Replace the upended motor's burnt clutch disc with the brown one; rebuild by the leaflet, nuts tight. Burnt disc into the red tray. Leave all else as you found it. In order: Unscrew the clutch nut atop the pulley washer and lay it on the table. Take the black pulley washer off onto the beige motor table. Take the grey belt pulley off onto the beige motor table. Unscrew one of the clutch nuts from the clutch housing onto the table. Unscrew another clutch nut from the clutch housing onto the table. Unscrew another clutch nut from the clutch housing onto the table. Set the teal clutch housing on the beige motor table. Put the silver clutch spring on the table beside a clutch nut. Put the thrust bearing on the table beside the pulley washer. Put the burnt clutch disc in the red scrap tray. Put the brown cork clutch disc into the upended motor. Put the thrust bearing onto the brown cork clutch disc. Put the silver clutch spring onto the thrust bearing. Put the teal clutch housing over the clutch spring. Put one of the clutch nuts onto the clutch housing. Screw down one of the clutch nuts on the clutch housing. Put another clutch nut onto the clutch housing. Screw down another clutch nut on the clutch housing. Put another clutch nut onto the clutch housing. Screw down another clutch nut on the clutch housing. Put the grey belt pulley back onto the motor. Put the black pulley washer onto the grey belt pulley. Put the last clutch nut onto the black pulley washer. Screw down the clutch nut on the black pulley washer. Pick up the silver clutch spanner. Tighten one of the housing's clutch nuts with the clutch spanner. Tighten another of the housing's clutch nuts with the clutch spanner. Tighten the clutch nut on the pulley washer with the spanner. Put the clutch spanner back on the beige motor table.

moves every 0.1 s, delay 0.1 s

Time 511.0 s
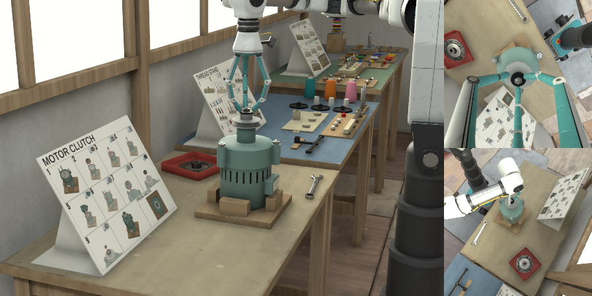C517 R516603666500600500506500400036t500471702i519511700m481511700e585535721

Rt500491501
Rt500492501
Rt500493500
Rt500494500
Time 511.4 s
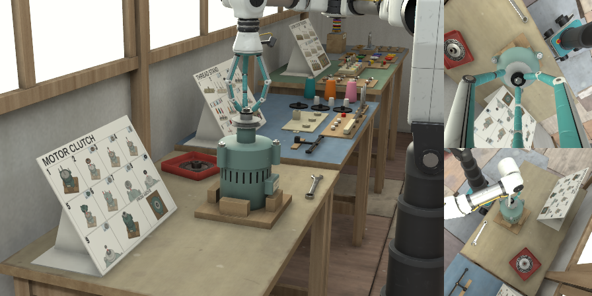C517 R516603666500600500506500400044t500459703i519511700m481511700e585535721

Rt500495499
Rt500495499
Rt500495499
Rt500494500
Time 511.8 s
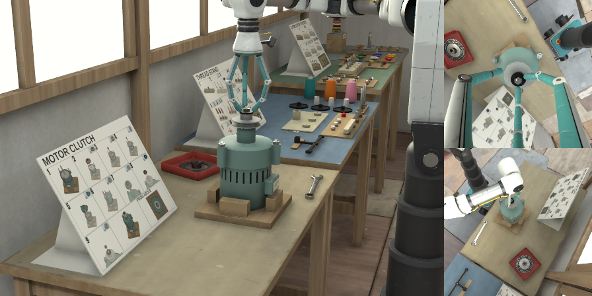C517 R516603666500600500506500400048t500452702i519511700m481511700e585535721

R501498499t500494500
R501490499t500494499
R501480499t500495499
R502469499500499500500t500495499
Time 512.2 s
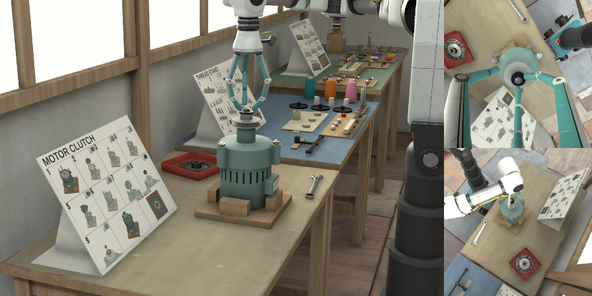C517 R516601666500600500506500400053t500444701i519511700m481511700e585534721

R504465501500497500500t500494499e506486503
R510471505500492500500t500494499e513488506
R516481510500487500500t500495499e519492508
R522492514499482499500
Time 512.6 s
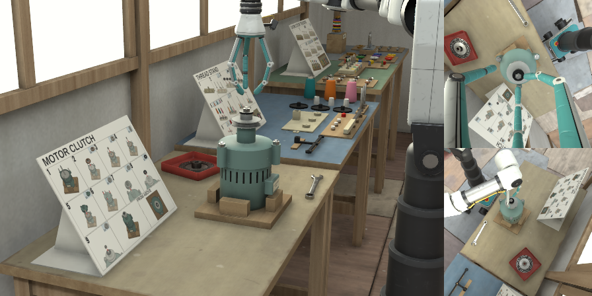C517 R518590667499600499512499401058t500437700i519511700m481511700e586530722

R525498516499479499500
R527502517500478500500
R528503518500477500500
R528503518500477500500
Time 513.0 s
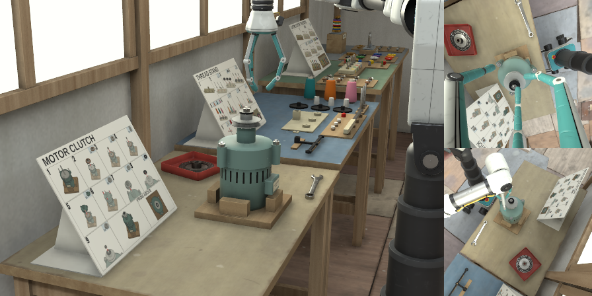C517 R527590673500600499536499407059t500435700i519511700m481511700e596530725

R528503518500476499500
R528503517500476499500
R527504517500476499500
R526509516500477499500
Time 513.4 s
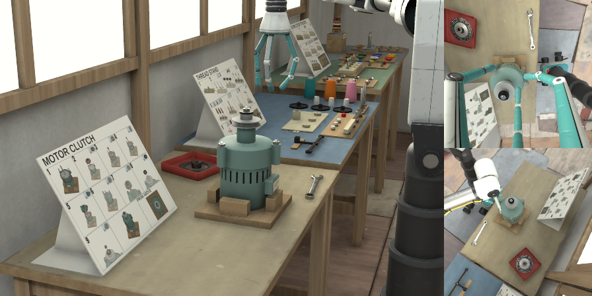C517 R537591680501600498562498421059t500435700i519511700m481511700e608531729

R523514515500477500500
R521520513500477500500
R519523512500476500500
R518525511500476499500
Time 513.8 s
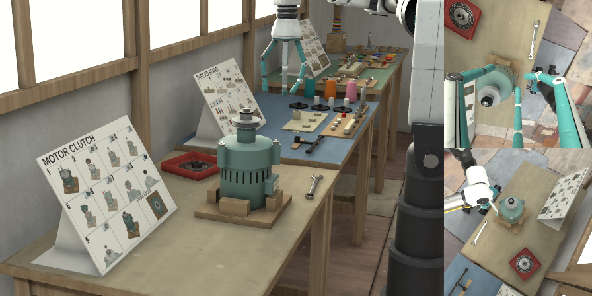C517 R545597686501600498582498442059t500435700i519511700m481511700e619533730

R517526510500477499500
R517526510500477499500
R517526509500477500500
R517526510500477500500
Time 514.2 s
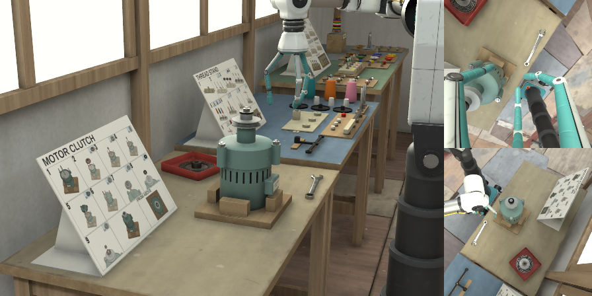C517 R551606690503600499595497468059t500435700i519511700m481511700e627535730

R516526510500477500500
R516526510500476499500
R516526510500476499500
R516527509500476500500
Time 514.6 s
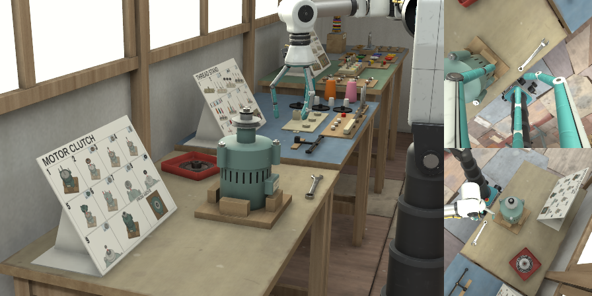C517 R557616694504600499600496497059t500435700i519511700m481511700e634537730

R515528508500477500500
R514528507500477500500
R512528507501477500500
R511529506501477500500
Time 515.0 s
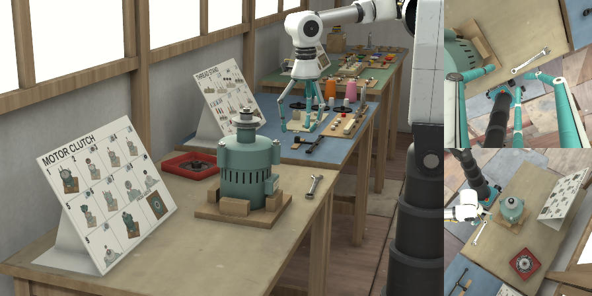C517 R562626697504600500597496526059t500435700i519511700m481511700e639537729

R511530505500477500500
R510530505500477500500
R510530505500476500500
R510531505501476500500
